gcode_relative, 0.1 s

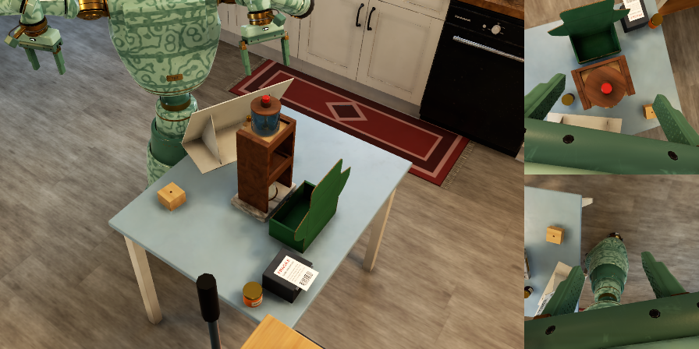R 377 -367 541, -2 0 -100, -48 -88 1, 72. L 554 239 565, 37 6 -93, 19 -98 1, 110. Base. Camera 1754 -96 1402, -67 18 -72, 25 97 1

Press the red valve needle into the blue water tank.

M2
